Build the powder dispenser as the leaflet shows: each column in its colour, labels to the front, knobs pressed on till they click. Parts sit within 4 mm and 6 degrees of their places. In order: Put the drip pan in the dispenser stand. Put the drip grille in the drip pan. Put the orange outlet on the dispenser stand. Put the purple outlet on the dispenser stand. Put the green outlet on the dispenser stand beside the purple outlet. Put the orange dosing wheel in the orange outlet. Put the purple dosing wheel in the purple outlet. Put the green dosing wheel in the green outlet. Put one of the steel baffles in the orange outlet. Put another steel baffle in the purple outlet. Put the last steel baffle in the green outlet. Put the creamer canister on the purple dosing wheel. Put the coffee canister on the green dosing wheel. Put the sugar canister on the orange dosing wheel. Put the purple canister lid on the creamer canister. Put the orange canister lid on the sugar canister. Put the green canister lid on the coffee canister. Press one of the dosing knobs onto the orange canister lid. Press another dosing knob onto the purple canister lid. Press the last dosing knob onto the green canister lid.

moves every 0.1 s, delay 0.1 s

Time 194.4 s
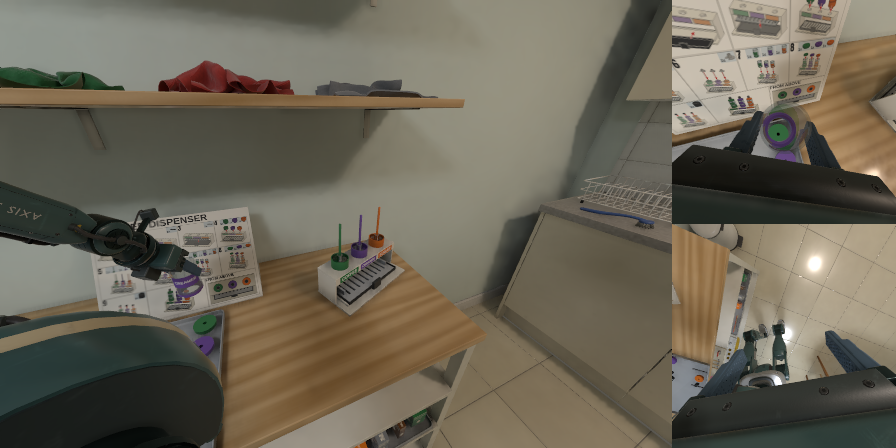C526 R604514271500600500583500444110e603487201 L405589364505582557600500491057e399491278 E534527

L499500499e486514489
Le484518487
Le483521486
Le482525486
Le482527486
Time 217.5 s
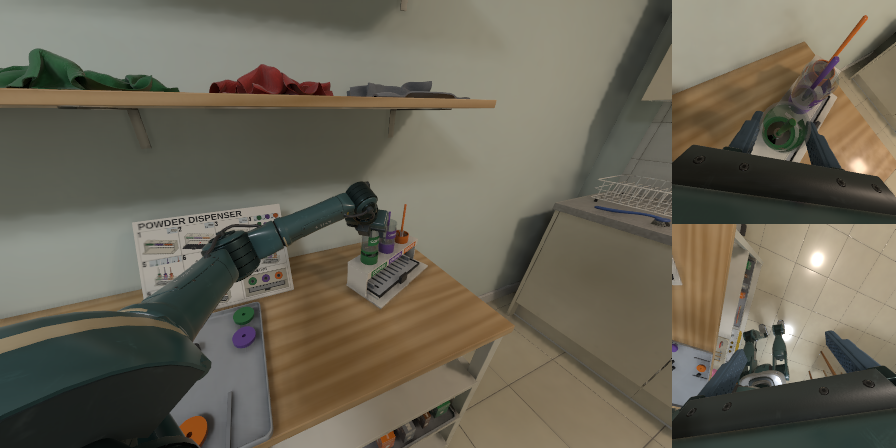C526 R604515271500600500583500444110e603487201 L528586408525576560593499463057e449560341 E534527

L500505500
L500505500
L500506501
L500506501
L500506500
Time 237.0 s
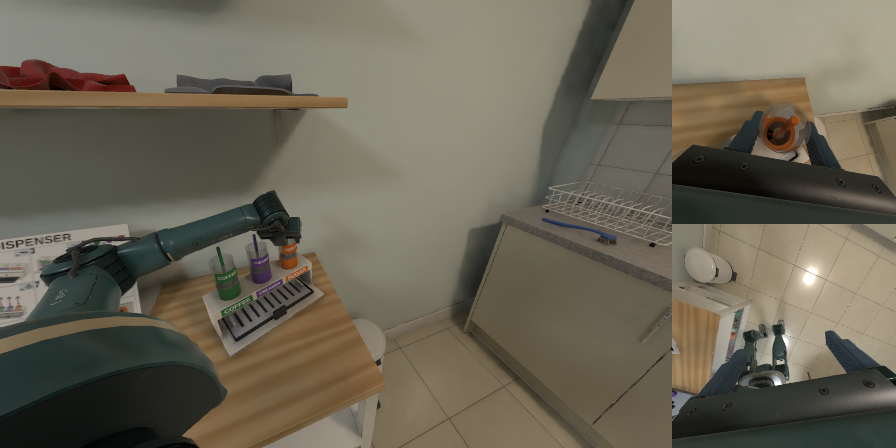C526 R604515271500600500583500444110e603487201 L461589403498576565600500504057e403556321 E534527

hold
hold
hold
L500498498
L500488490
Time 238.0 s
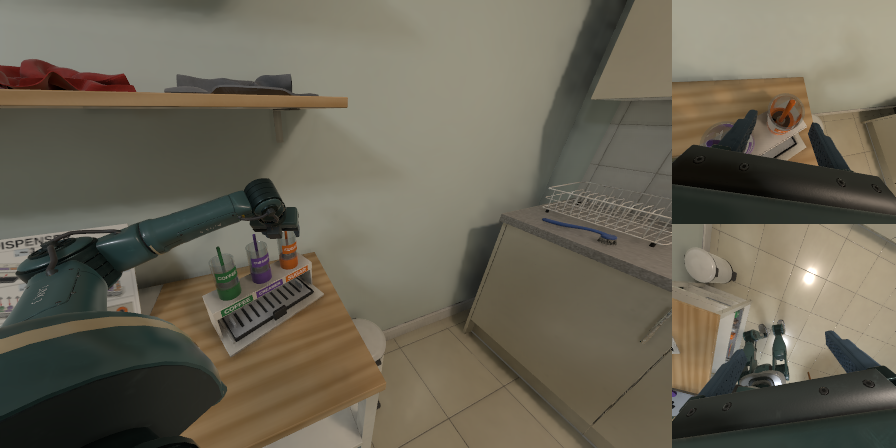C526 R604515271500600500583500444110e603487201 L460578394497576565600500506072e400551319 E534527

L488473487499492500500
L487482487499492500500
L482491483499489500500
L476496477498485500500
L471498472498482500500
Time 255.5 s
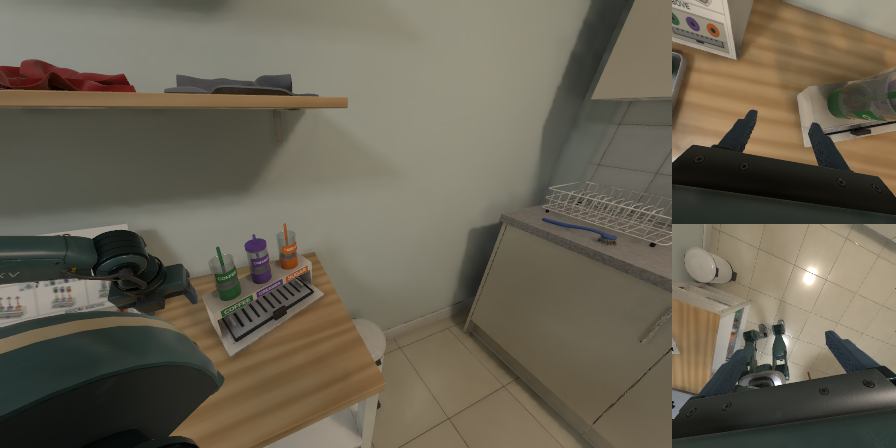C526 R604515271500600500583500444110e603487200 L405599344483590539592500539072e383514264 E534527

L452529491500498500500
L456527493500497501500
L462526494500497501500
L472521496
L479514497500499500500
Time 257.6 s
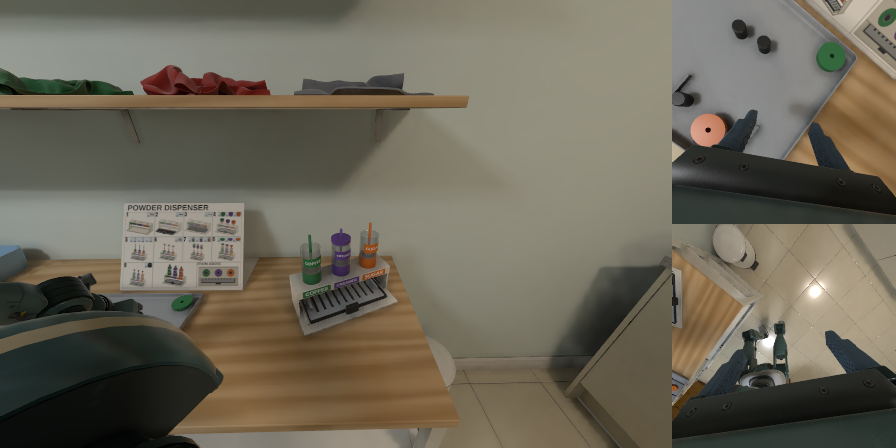C526 R604515271500600500583500444110e603487201 L378616339481590538590500543072e382516261 E534527

B500500518
hold
hold
hold
hold
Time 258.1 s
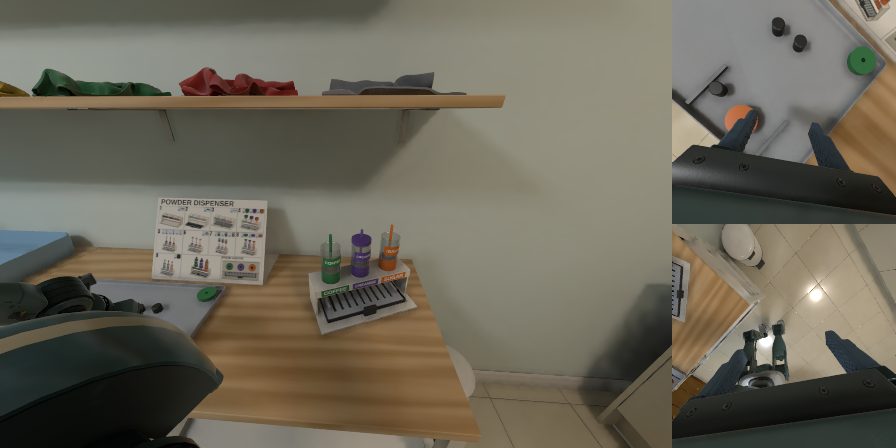C526 R604515271500600500583500444110e603487201 L378616339481590539590500543072e382516261 E534527

hold
L498501499500500500506
L488507492500499500500
L476514485500498500500
L469518480500498500500
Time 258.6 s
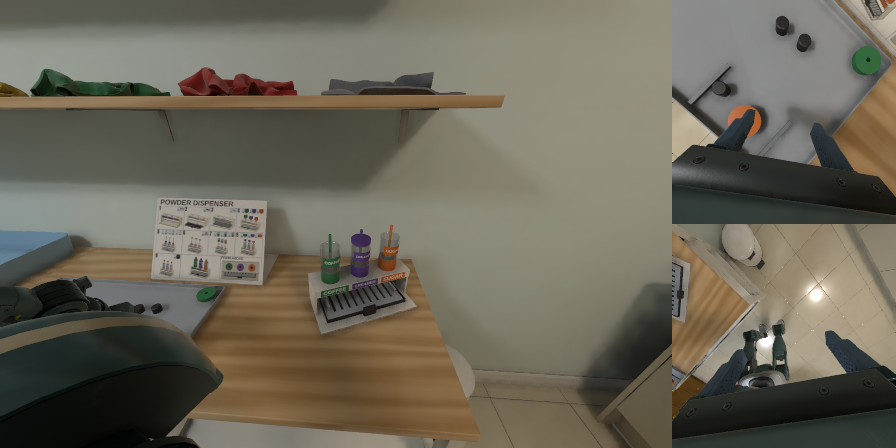C526 R604515271500600500583500444110e603487200 L375618337481590538590500544078e382517261 E534527

L469519479500498500500
L474515482500498500500
L482511488
L491506494
L497502498
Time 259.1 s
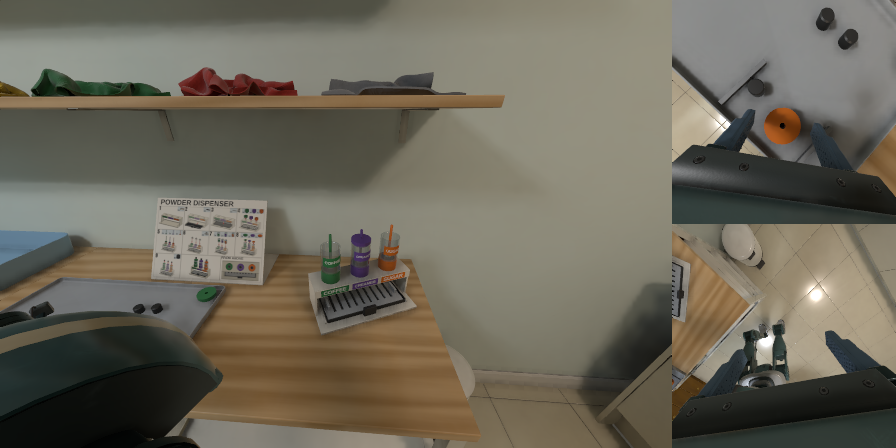C526 R604515271500600500583500444110e603487201 L362625328480590538588500547078e382518260 E534527

hold
hold
hold
L502508501499499500500
L504516501
L503518501
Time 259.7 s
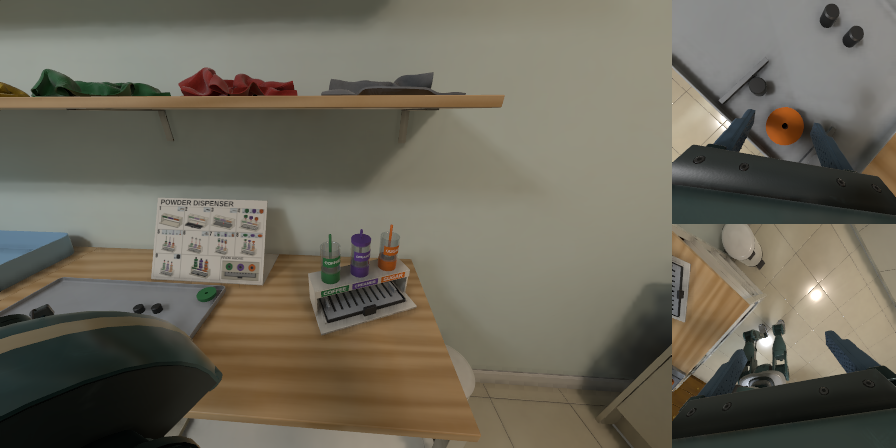C526 R604515271500600500583500444110e603487201 L363628328480591537588500547078e381519260 E534527

L501514501
L501508500
hold
hold
L500499500500500500472
hold
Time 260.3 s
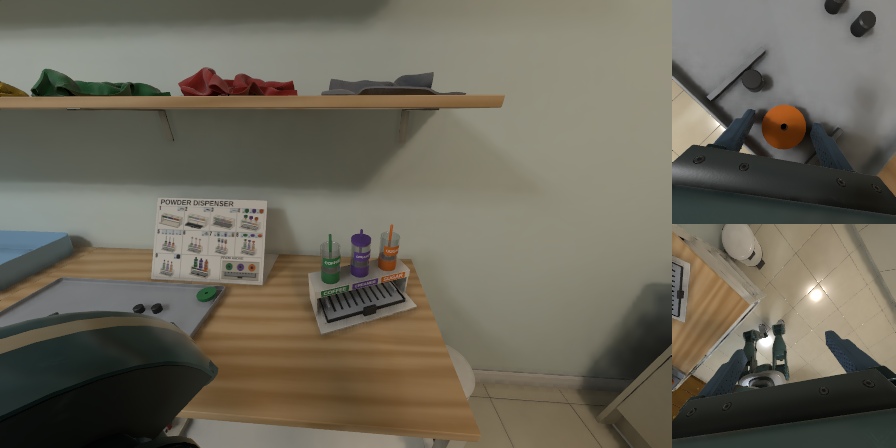C526 R604515271500600500583500444110e603487201 L363633329480591537588500547078e380525260 E534527

hold
hold
hold
hold
hold
L500495500500500500492
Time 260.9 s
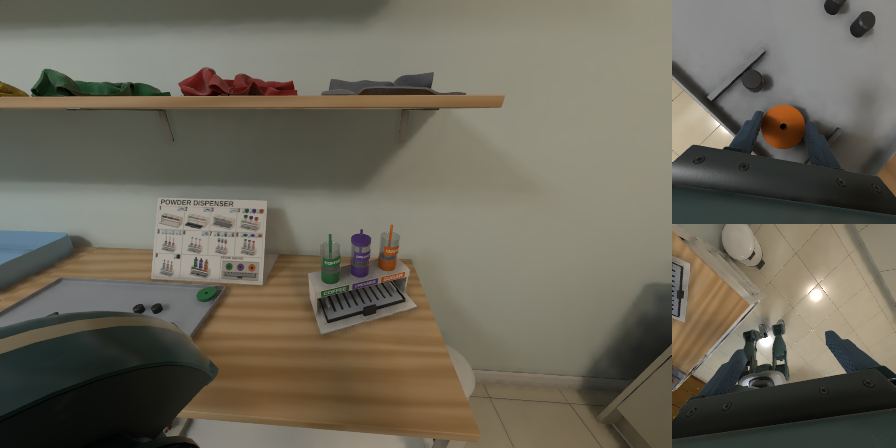C526 R604515271500600500583500444110e603487201 L363632329480591537588500547057e380525260 E534527

L500489500
L500482500
L500479500
L500483500
L500491500
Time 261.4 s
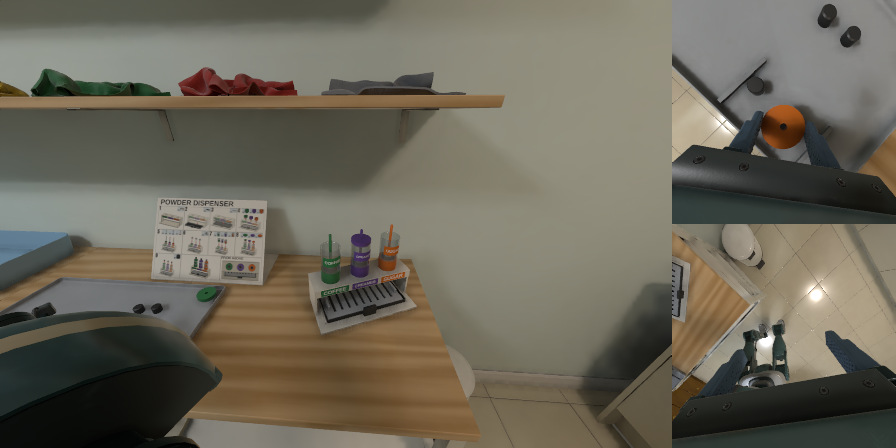C526 R604515271500600500583500444110e603487201 L363625329480591537588500547057e381519260 E534527

L500497500
hold
hold
L511494508
L523489517
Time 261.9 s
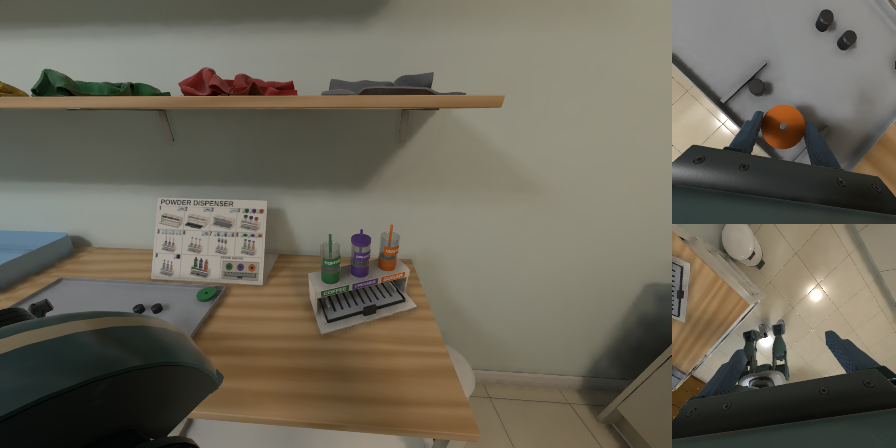C526 R604515271500600500583500444110e603487201 L363623329480591537588500547057e382516260 E534527

L534484525
L540482528
L543481530
L543481530
L543481530
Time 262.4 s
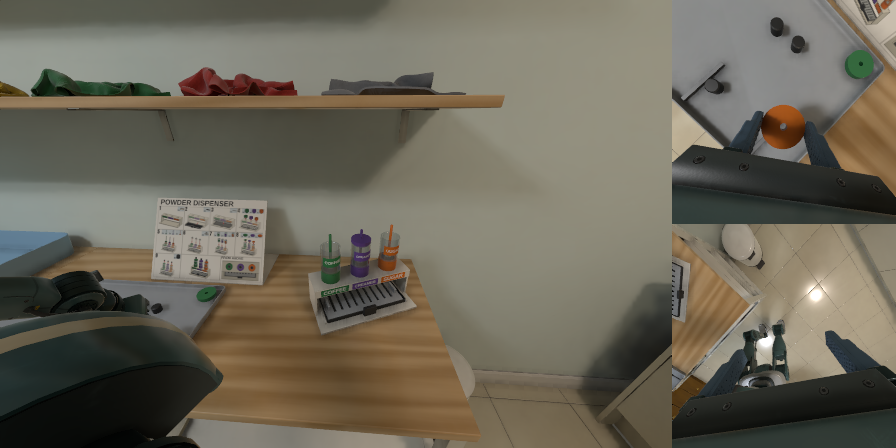C526 R604515271500600500583500444110e603487201 L383614342480591537588501547057e382518263 E534527

L544481529
L544481529
L544481529
L544481529500500499500
L545481528
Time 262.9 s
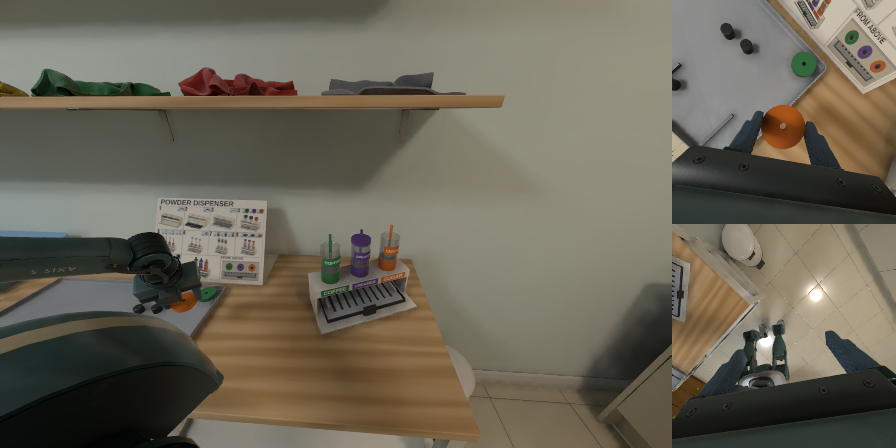C526 R604515271500600500583500444110e603487201 L405604358480591537588500547057e381522277 E534527

L545481528
L545481527500502500500
L545481527500505500500
L546481527500508500500
L546480526501510500500
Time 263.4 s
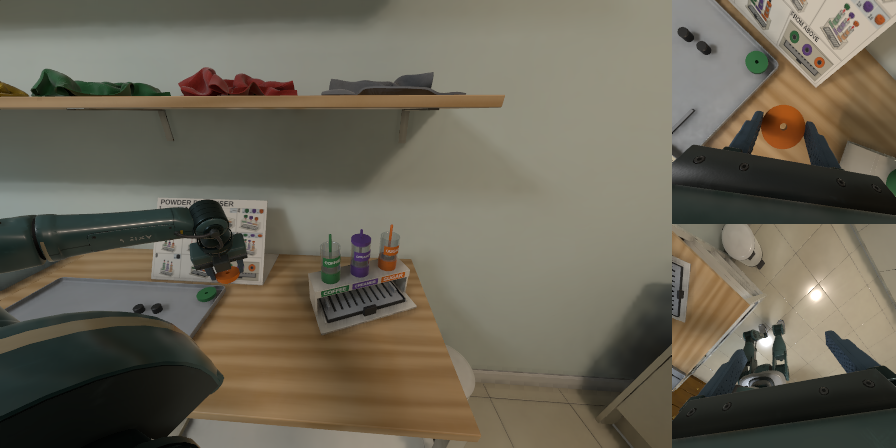C526 R604515271500600500583500444110e603487201 L429594372482591537590500544057e385532297 E534527

L547480526501511500500
L547480525501511500500
L548481524500511500500
L548481524500511500500e534517536
L549481523500511500500e538512534
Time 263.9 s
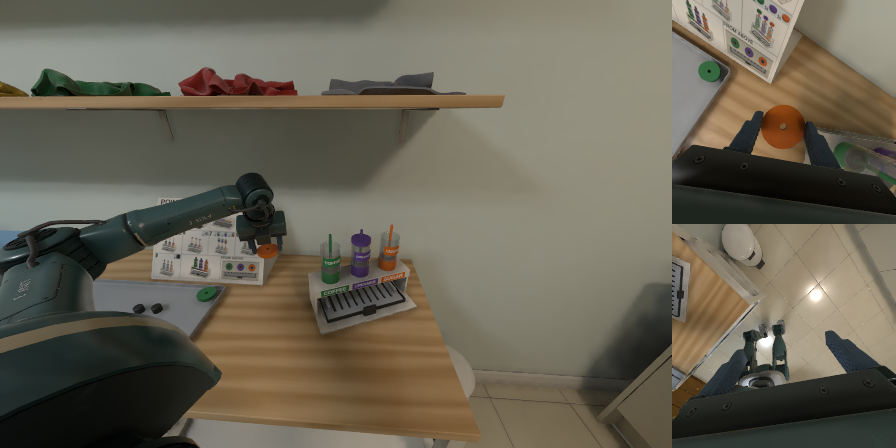C526 R604515271500600500583500444110e603487200 L454584385490591540597500525057e398546317 E534527

L549480521501511500500e540509531
L550482519501511500500
L550481519501511500500
L551481518500511500500
L552481515500511500500
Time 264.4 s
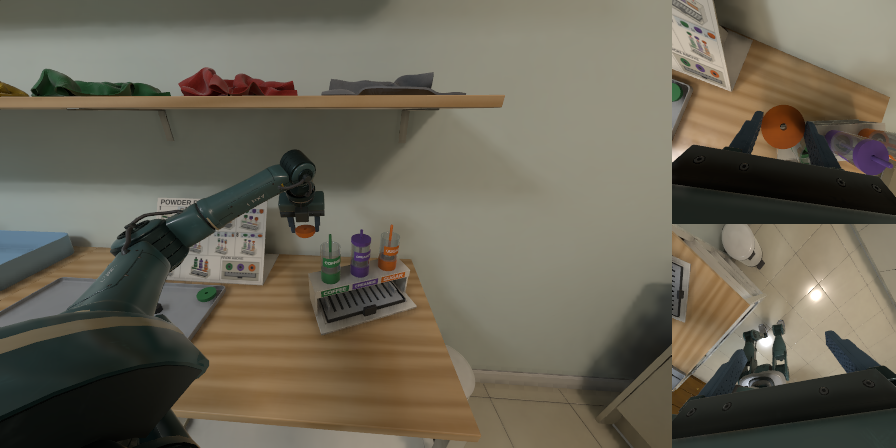C526 R604515271500600500583500444110e603487200 L480574396497591542600500506057e420551334 E534527

L552481513501511500500
L550482509501511499500
L548484506501510499500
L545490503500509500500
L544496500500509500500
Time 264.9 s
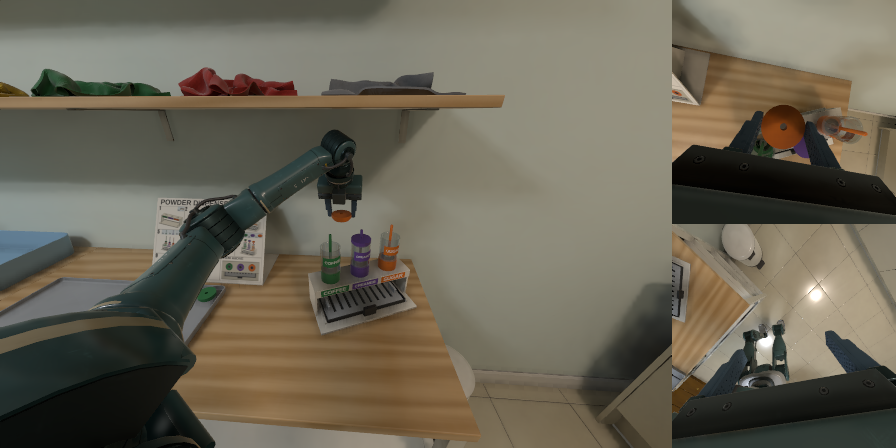C526 R604515271500600500583500444110e603487201 L506565401506591542599500487057e443547342 E534527

L543502495501509500500
L541506491501509500500
L532506490500507500500
L522504492500505499500
L510502495
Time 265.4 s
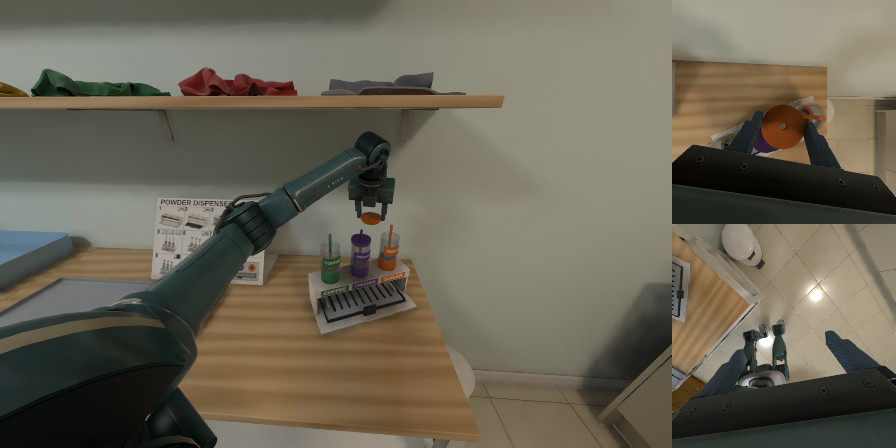C526 R604515271500600500583500444110e603487201 L526567398511591541596501473057e458546342 E534527

hold
L500500500
hold
hold
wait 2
L511500502
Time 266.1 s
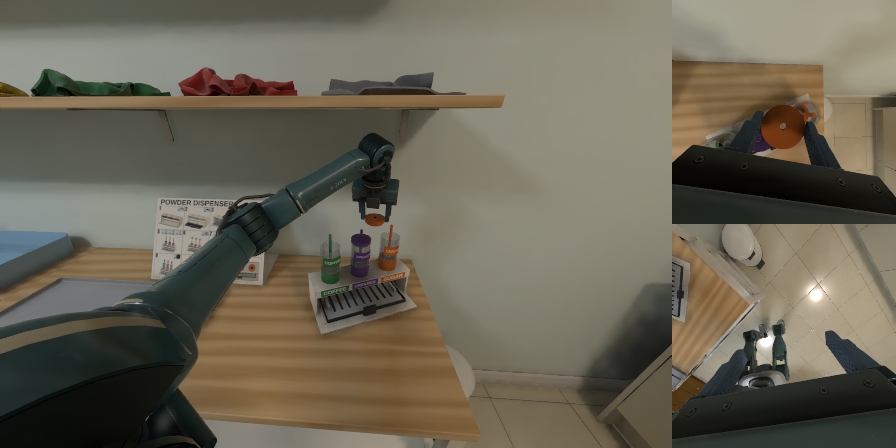C526 R604515271500600500583500444110e603487201 L528567397512591541596500471057e459546342 E534527

L523501505
L530501506
L528501506
L520503504
L511505502
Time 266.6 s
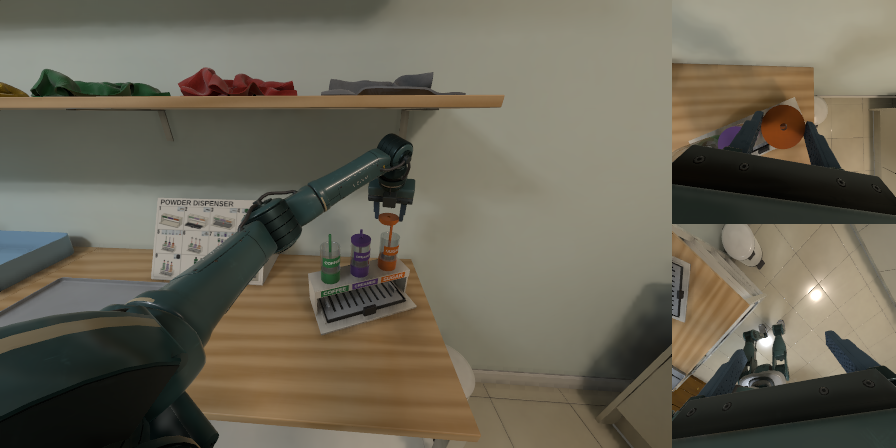C526 R604515271500600500583500444110e603487201 L539568400512591540596500471057e470543341 E534527

L505506501
L502507501
L500507500
L499506500
L500504500
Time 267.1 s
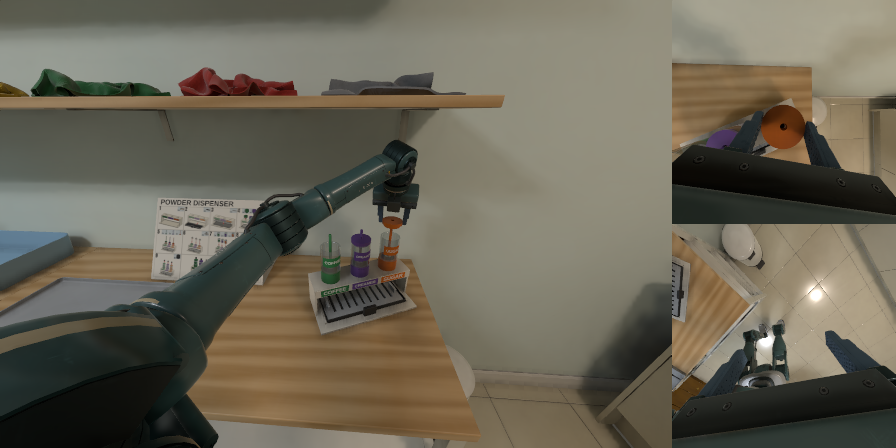C526 R604515271500600500583500444110e603487201 L541571400512590541596500471057e473544340 E534527

L500502500
hold
hold
L500508500
L500516500
L500518500
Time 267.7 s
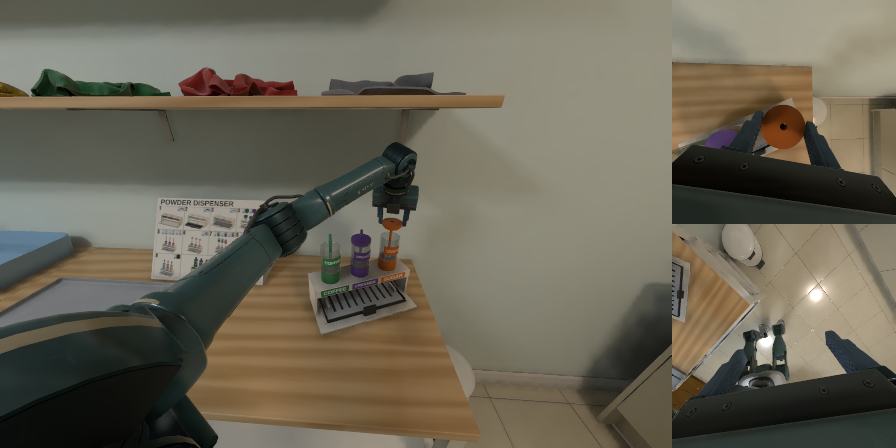C526 R604515271500600500583500444110e603487201 L541573400512590541596500471057e473545340 E534527

L499513500
L499510500
L500508500
L500508500
L500508500
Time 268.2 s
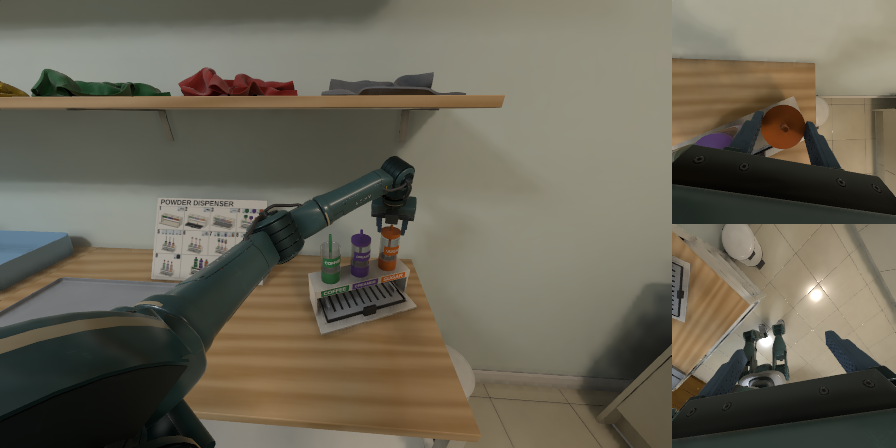C526 R604515271500600500583500444110e603487201 L541580400513590541596500471057e472549340 E534527

L500508500
L500510500
L500512500
L500512501
hold
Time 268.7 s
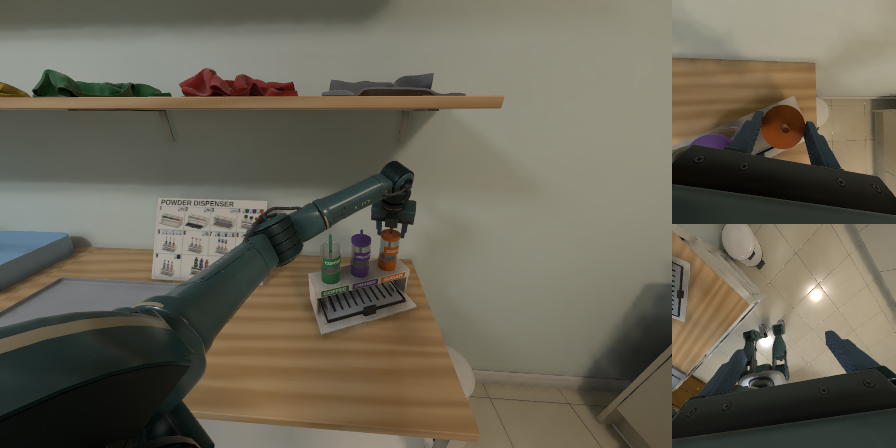C526 R604515271500600500583500444110e603487201 L541582400513590542596499471057e471550341 E534527

hold
hold
L500507500
L500502500498500501515
L500501500
hold
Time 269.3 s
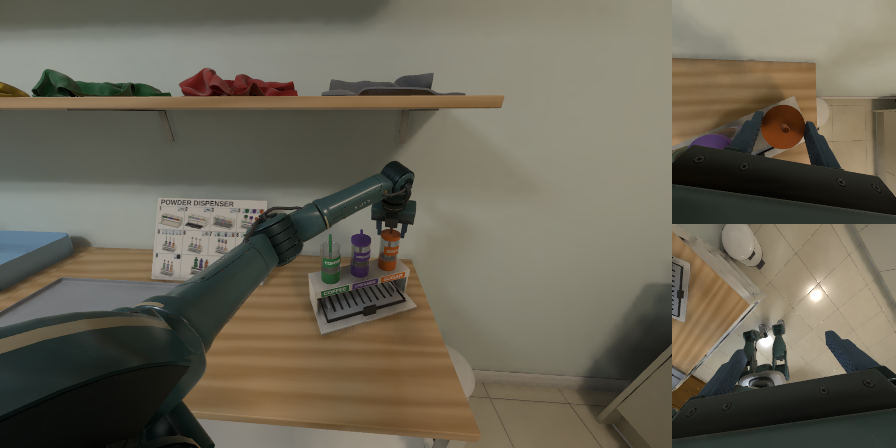C526 R604515271500600500583500444110e603487201 L541582400512590541596500471057e471550341 E534527

L500499499
L499497499
L497491496
L493483494
L483477494
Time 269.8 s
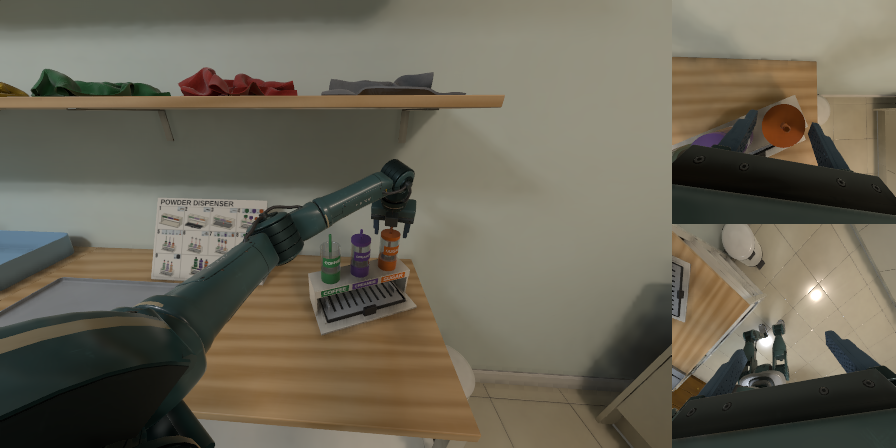C526 R604515271500600500583500444110e603487200 L540580399512591540596500471072e471550341 E534527

L473476496500500500494
L468479499
L468482499
L463487498500499500500
L456491498500497500500
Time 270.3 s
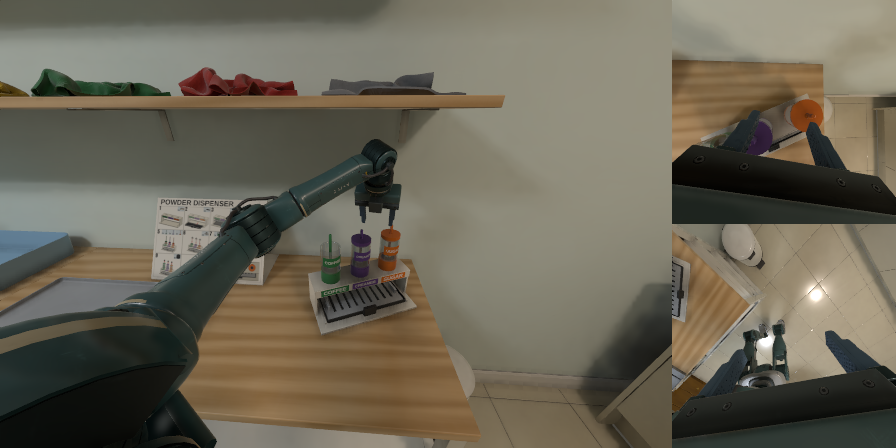C526 R604515271500600500583500444110e603487201 L528569398512591541596500471066e459547342 E534527

L449496498501494500500
L447499498502491500500
L451503498502489500500
L455506499502490500500
L454511499502490500500
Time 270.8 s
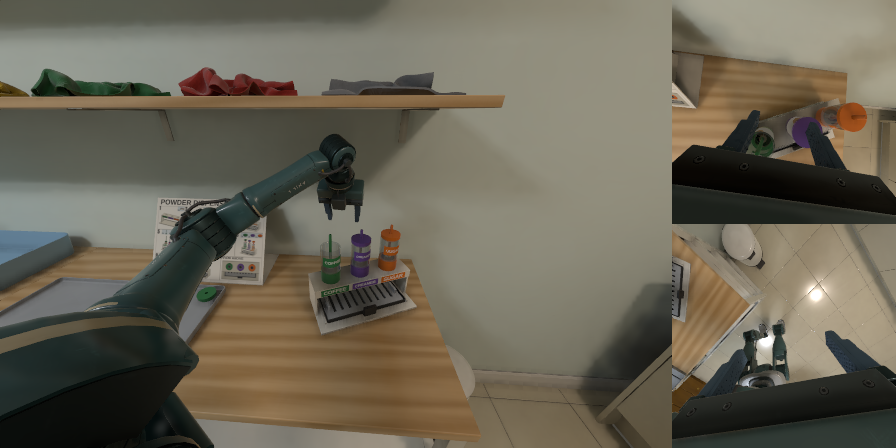C526 R604515271500600500583500444110e603487201 L503567396508589544599500483066e437548340 E534527

L451515499502489500500
L449519498502489500500
L450521498502489500500
L450525498502489500500
L451527498502489500500
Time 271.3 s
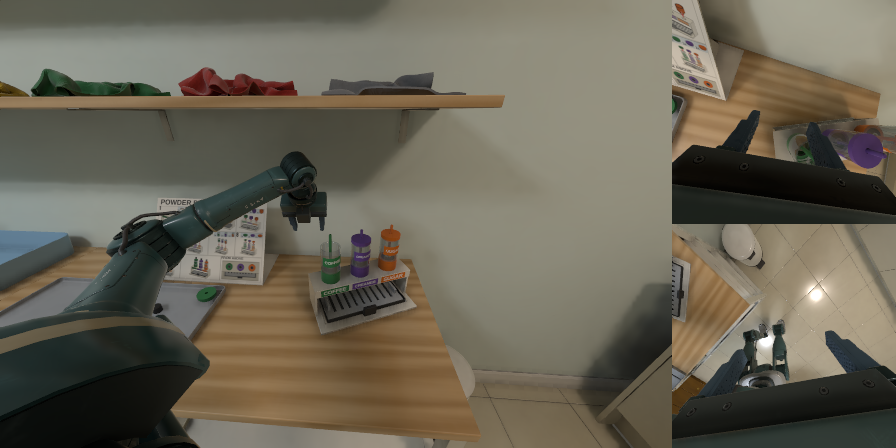C526 R604515271500600500583500444110e603487201 L477575395499587549600500502066e416551332 E534527

L451528498502489500500
L451528498502489501500
L450529498502489501500
L451529498502489501500
L451528498502489500500
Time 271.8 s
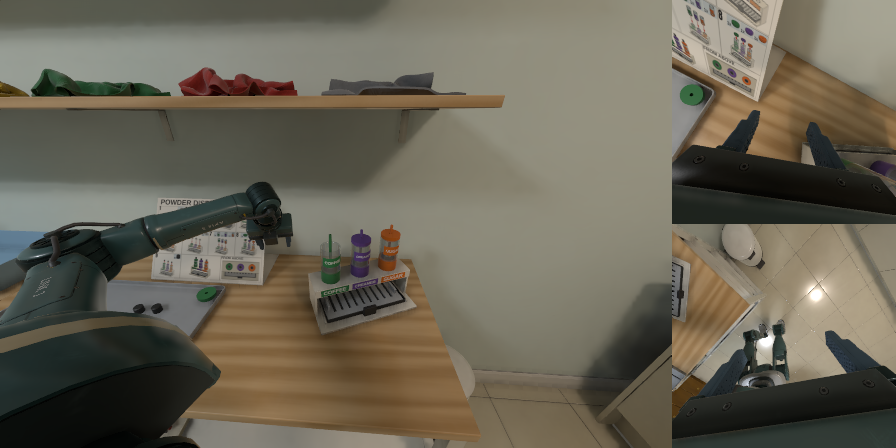C526 R604515271500600500583500444110e603487201 L451590394489585551598500522066e399548319 E534527

L451528498502490500500
L450528498502490501500
L450529498502489501500
L451529498502489501500
L451528497502490501500
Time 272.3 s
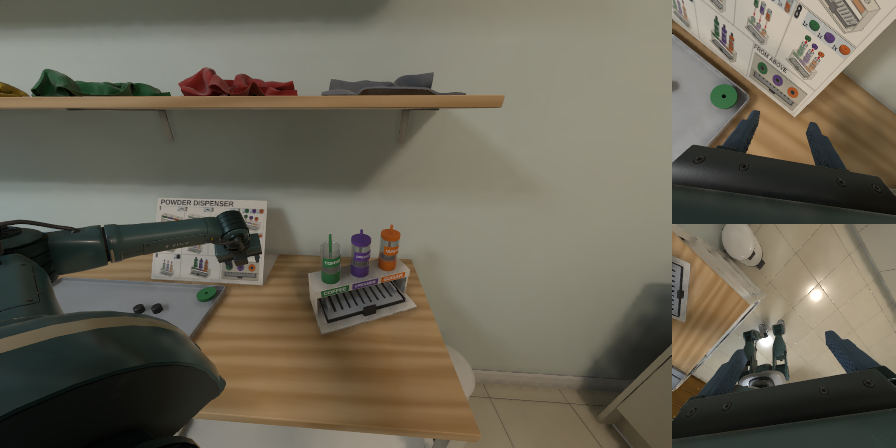C526 R604515271500600500583500444110e603487201 L425605393478583551592500540066e391541309 E534527

L451528497
L452528498501498501500
L457526498
L462522498
L471517498
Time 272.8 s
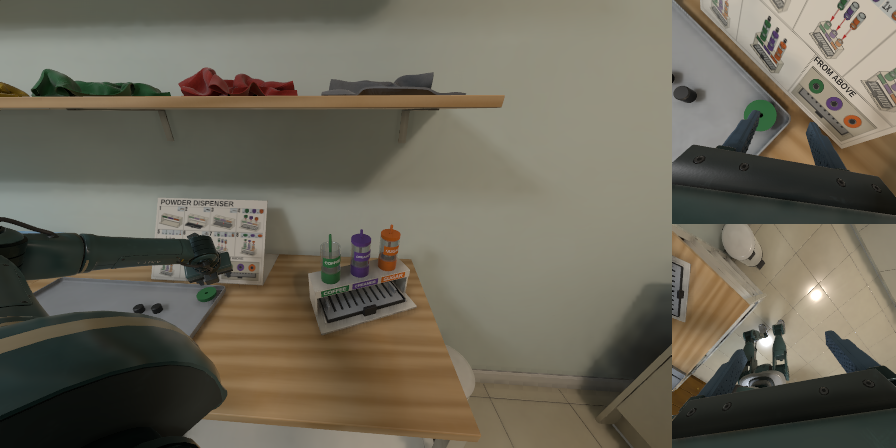C526 R604515271500600500583500444110e603487201 L401620392472582550588500548066e389537305 E534527

L480512499
L490506500
L497502500
hold
L501500500
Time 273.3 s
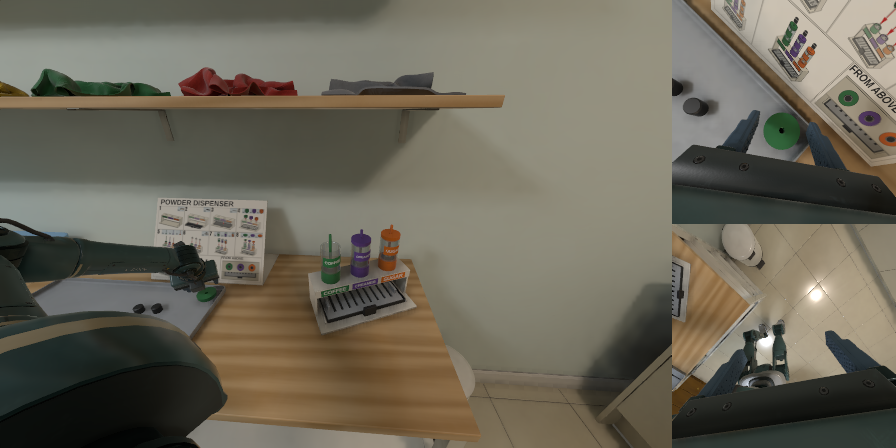C526 R604515271500600500583500444110e603487201 L391625391472582550588500548066e388537305 E534527

hold
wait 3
L501507500500496500500
L502514500500493500500
L502519499
L500517499500498500500
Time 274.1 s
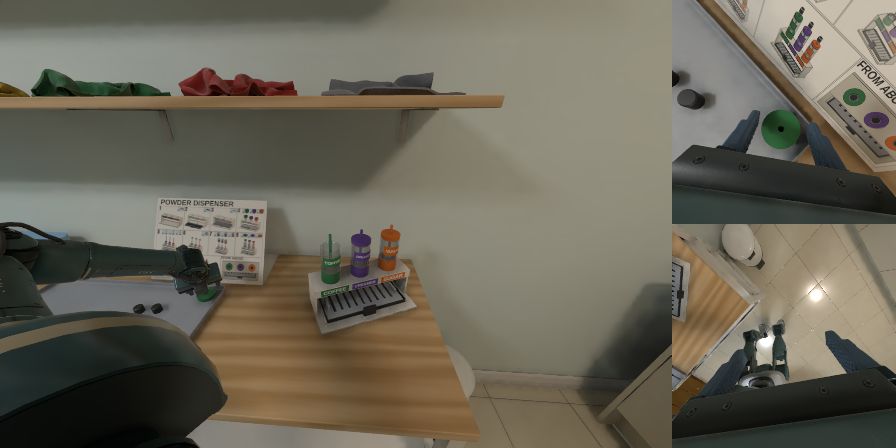C526 R604515271500600500583500444110e603487201 L392629391469582549585500553066e389539306 E534527

L499511499
hold
hold
L500499500500499500485
hold
hold
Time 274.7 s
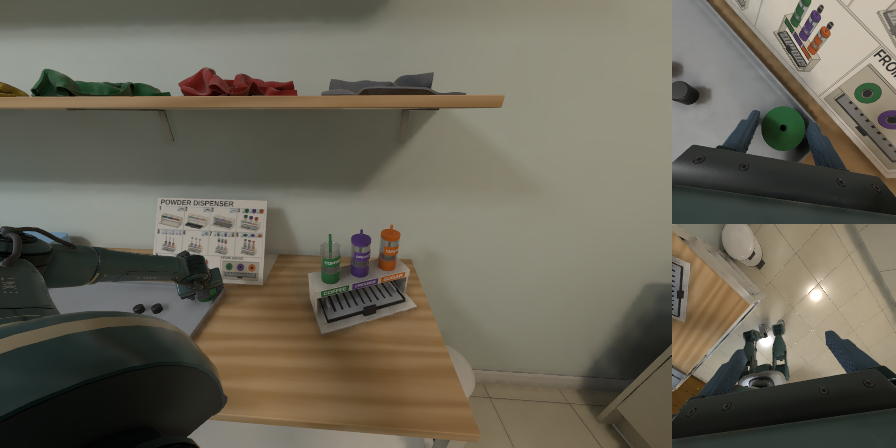C526 R604515271500600500583500444110e603487201 L392633391469582548584500554065e390541308 E534527

hold
hold
L500495500500500500492
L500489500
L500482500
L500479500
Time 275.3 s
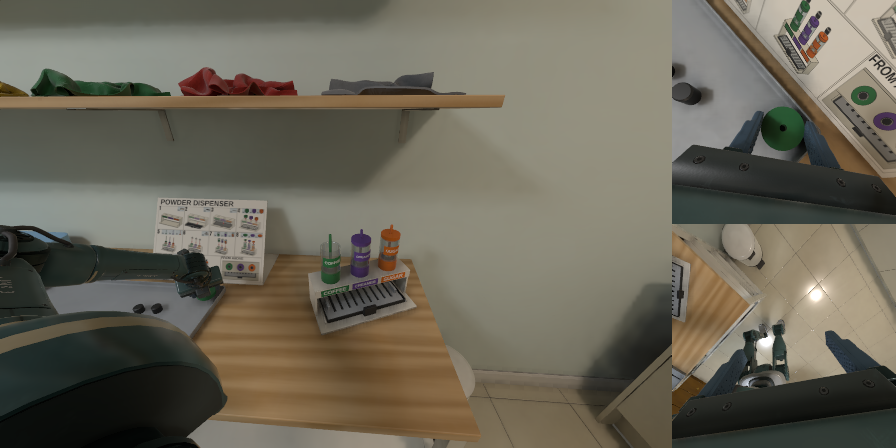C526 R604515271500600500583500444110e603487200 L392630391469582548584500555057e390540307 E534527

L500483500
L500491500
L500497500
hold
hold
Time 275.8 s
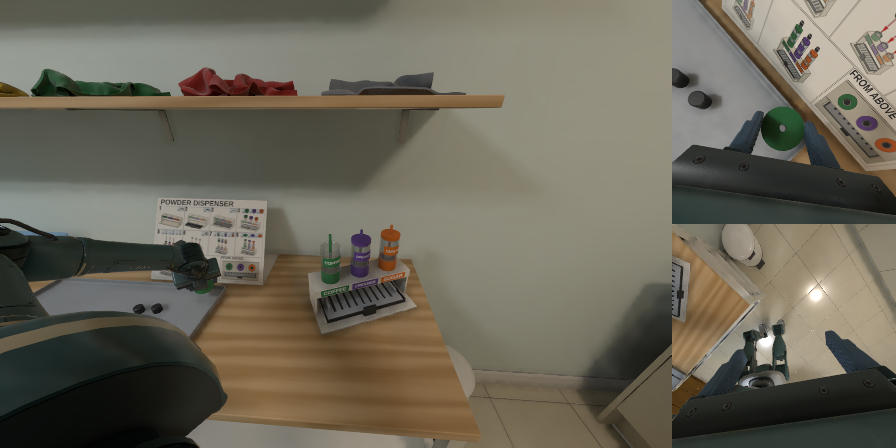C526 R604515271500600500583500444110e603487201 L392624391469582548584500555057e389537305 E534527

L512492502
L525485504
L537478505
L542475505
L546472505
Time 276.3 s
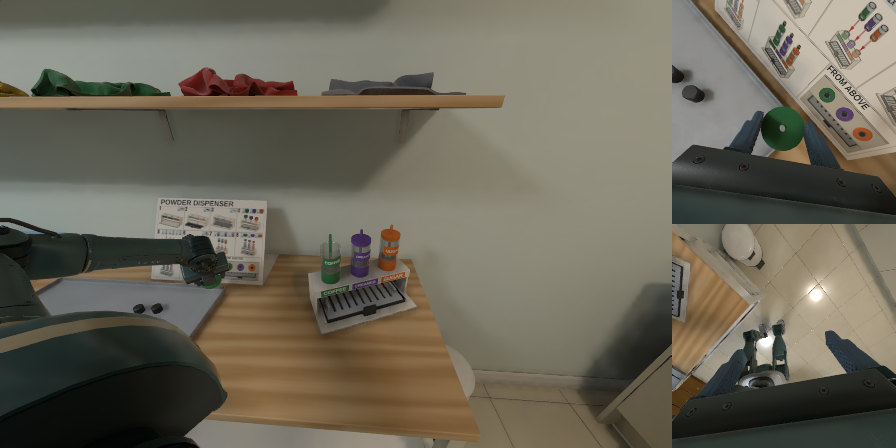C526 R604515271500600500583500444110e603487201 L401618392469582548584500555057e389538306 E534527

L546473503
L546473501
L546472499500501500500
L547472498499505500500
L547473497499509500500
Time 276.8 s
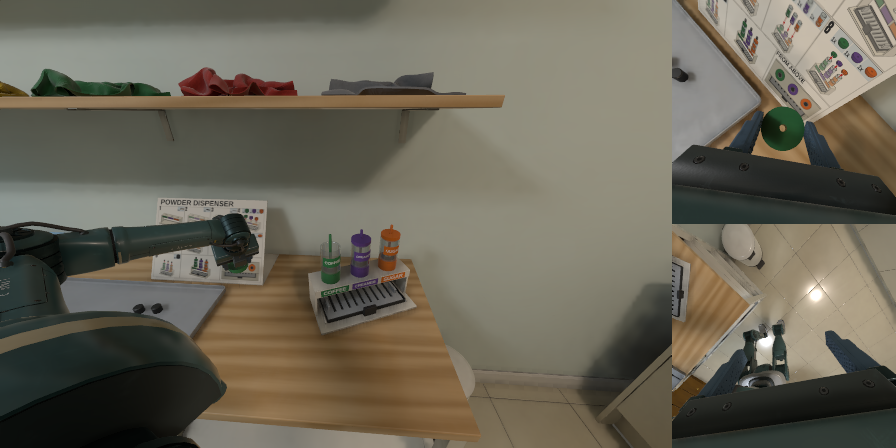C526 R604515271500600500583500444110e603487201 L425603394469582548584500554057e393544312 E534527

L547473495500511499500
L547472493500513499500
L547473491500514500500e511504513
L547473489500515500500
L546472488500515500500
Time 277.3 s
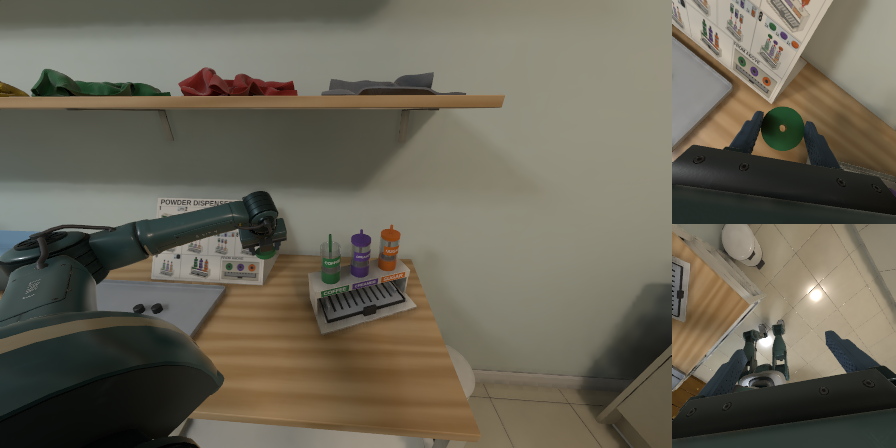C526 R604515271500600500583500444110e603487201 L449589391479582553593500536057e399548318 E534527

L545473486500514500500
L545473484500514500500
L544473483500514500500
L539475483500513500500
L534478484500511500500
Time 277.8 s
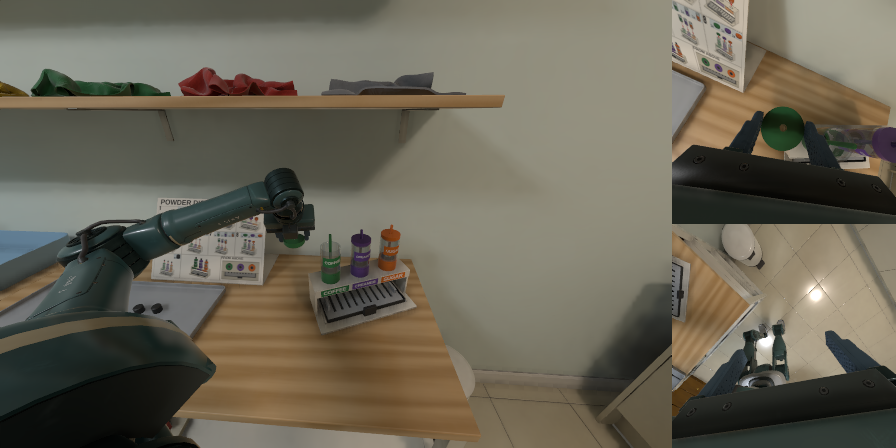C526 R604515271500600500583500444110e603487201 L473574383494582557599500511057e409550327 E534527

L526483487500509500500
L518489491500506500500
L509495496
hold
L500500500
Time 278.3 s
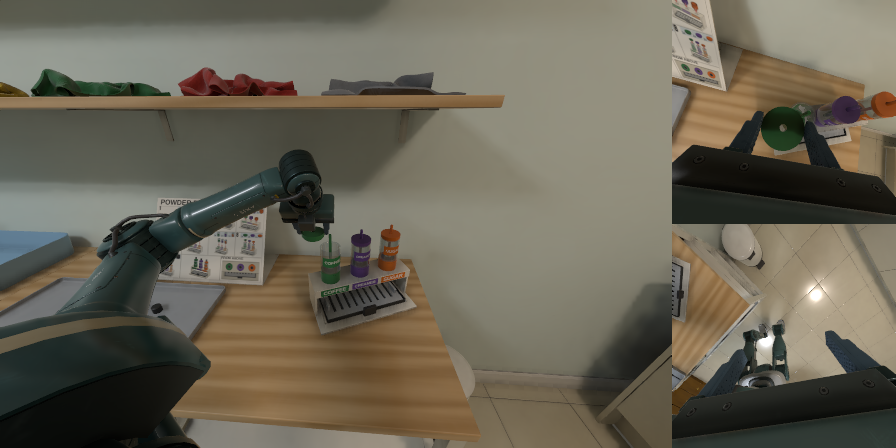C526 R604515271500600500583500444110e603487201 L485566377501582557600500497057e416550332 E534527

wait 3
L500500500500501500500
hold
hold
L509501508
L518501516
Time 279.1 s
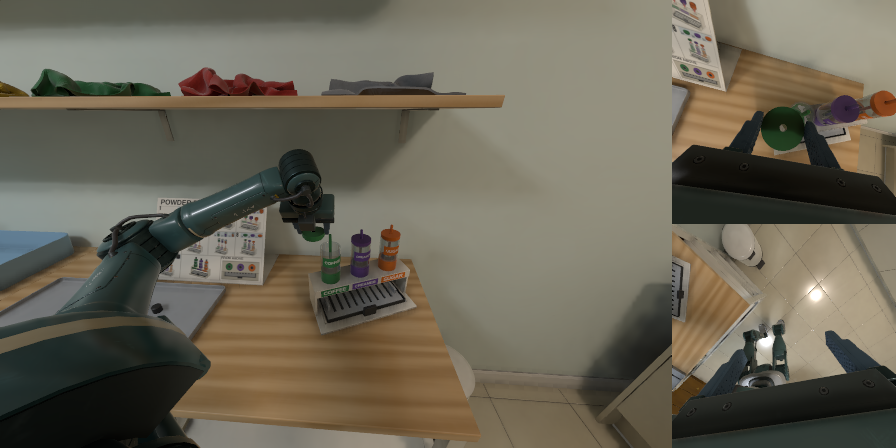C526 R604515271500600500583500444110e603487201 L485566377502582557600500497057e416550332 E534527

L523501519
L521501517
L515503512
L509506507
L503507503
